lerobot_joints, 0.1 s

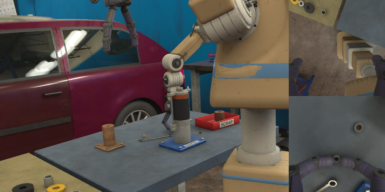R joints 85 36 -127 81 -50 1 -43, 401 -350 2, 0 0 -100, -100 0 0, 9, tips 0 -14 130, 0 12 130. L joints 159 29 -122 115 -71 54 -101, 301 239 426, 0 0 -100, 0 -100 0, 126, tips 0 75 146, 0 -74 147. Torso joints 563. Base. Camera -159 1047 470, 44 -88 -19, -90 -43 -7
{"right_j1.pos": 85.4, "right_j2.pos": 36.2, "right_j3.pos": -127.2, "right_j4.pos": 80.6, "right_j5.pos": -49.6, "right_j6.pos": 1.5, "right_j7.pos": -43.2, "right_grip.pos": 7, "right_thumb_x.pos": 0.0, "right_thumb_y.pos": -14.2, "right_thumb_z.pos": 129.6, "right_index_x.pos": 0.0, "right_index_y.pos": 11.8, "right_index_z.pos": 130.0, "left_j1.pos": 158.6, "left_j2.pos": 28.5, "left_j3.pos": -122.4, "left_j4.pos": 115.4, "left_j5.pos": -70.9, "left_j6.pos": 54.1, "left_j7.pos": -101.3, "left_grip.pos": 100, "left_thumb_x.pos": 0.0, "left_thumb_y.pos": 74.6, "left_thumb_z.pos": 146.0, "left_index_x.pos": 0.0, "left_index_y.pos": -74.1, "left_index_z.pos": 146.5, "t1.pos": 563.0, "forward.pos": 0.0, "left.pos": 0.0, "turn_left.pos": 0.0}

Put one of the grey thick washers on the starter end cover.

{"right_j1.pos": 86.0, "right_j2.pos": 38.3, "right_j3.pos": -122.9, "right_j4.pos": 82.8, "right_j5.pos": -54.2, "right_j6.pos": 0.2, "right_j7.pos": -43.9, "right_grip.pos": 0, "right_thumb_x.pos": 0.0, "right_thumb_y.pos": -12.6, "right_thumb_z.pos": 128.2, "right_index_x.pos": 0.0, "right_index_y.pos": 8.3, "right_index_z.pos": 127.7, "left_j1.pos": 158.7, "left_j2.pos": 28.6, "left_j3.pos": -122.4, "left_j4.pos": 115.4, "left_j5.pos": -70.9, "left_j6.pos": 54.1, "left_j7.pos": -101.3, "left_grip.pos": 100, "left_thumb_x.pos": 0.0, "left_thumb_y.pos": 74.6, "left_thumb_z.pos": 146.0, "left_index_x.pos": 0.0, "left_index_y.pos": -74.1, "left_index_z.pos": 146.5, "t1.pos": 562.8, "forward.pos": 0.0, "left.pos": -0.1, "turn_left.pos": 0.0}
